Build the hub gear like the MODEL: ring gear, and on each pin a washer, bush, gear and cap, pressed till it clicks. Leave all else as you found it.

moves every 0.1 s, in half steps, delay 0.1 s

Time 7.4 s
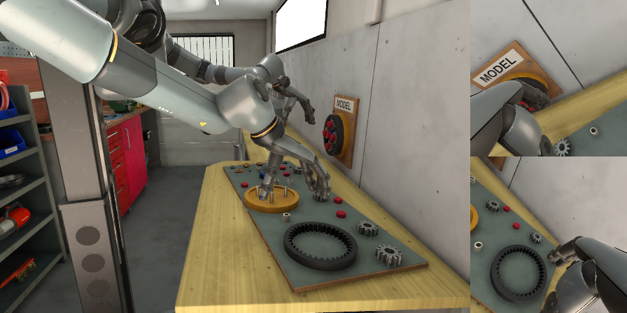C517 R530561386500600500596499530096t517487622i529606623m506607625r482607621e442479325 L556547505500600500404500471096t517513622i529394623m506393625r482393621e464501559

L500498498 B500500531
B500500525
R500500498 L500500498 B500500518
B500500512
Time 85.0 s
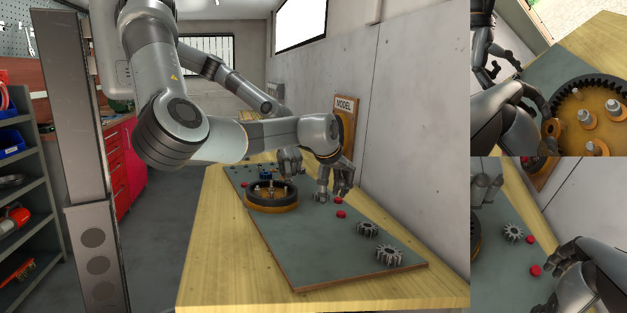C517 R565581422500600501578499563053t517512624i527582625m506582625r487540566e477522350 L541588462500600500481500598014t517475608i526435609m506455563r486457556e478498538

L500518486
R500500502 L498512498
hold
hold
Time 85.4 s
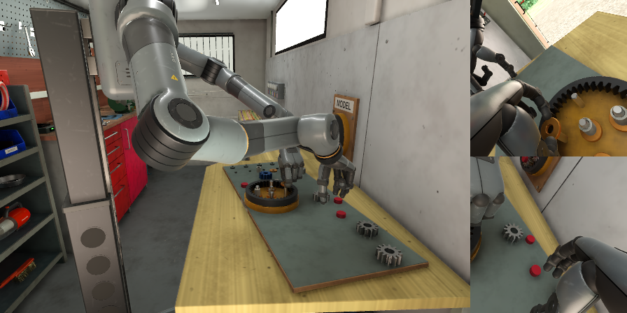C517 R565581422500600500578499563053t517512624i527582625m506582625r487540566e477522350 L541591458500600500484500599014t517475608i526435609m506455563r486457556e479501533

hold
L500502502
L497504504
L499506504
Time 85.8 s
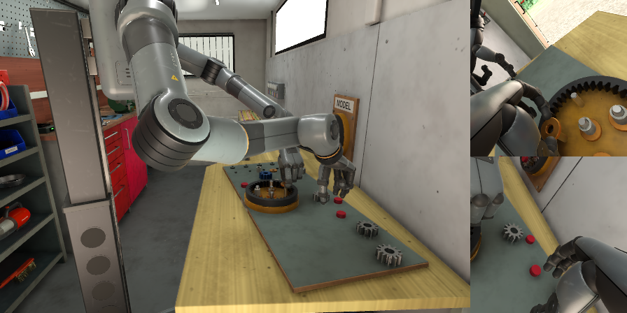C517 R565581422500600501578499563053t517512624i527582625m506582625r487540566e477522350 L541591459500600500484500599014t517475608i526435609m506455563r486457556e479501533

L500508502
L502510498
L502510498
L500510500
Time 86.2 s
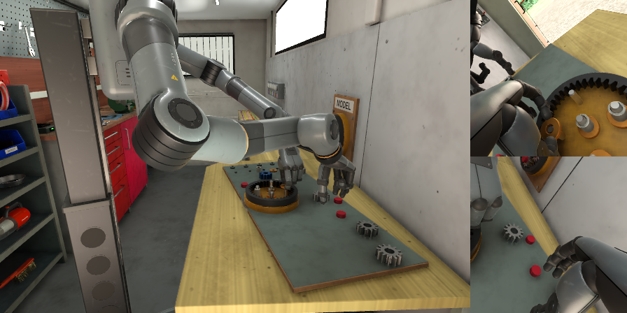C517 R565581422500600501578499563053t517512624i527582625m506582625r487540566e477522350 L541593459500600500484500599014t517475608i526435609m506455563r486457556e479502532

L498510500
L498510500
L500512502
L500510502
